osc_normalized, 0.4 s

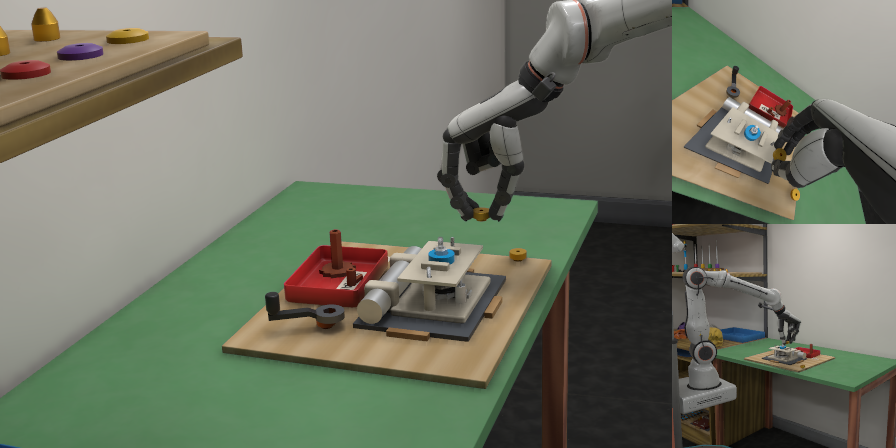R 552 -72 147, 0 0 -100, 100 9 0, 19, tips 21 46 177, 34 86 177, 9 87 178, -14 59 81, -31 59 73. Base. Camera -66 1254 659, 52 -78 -34, -84 -53 -6

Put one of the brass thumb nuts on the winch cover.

[0.076, 0.538, 0.043, 0.010, 0.007, 0.079, 0.94, 0.000, 0.000, 0.000, 0.000, 0.000, 0.000, 0.000, 0.000, 0.000, 0.001, 0.009, -0.005, 0.000, 0.000, 0.000, 0.000, 0.000, 0.000]
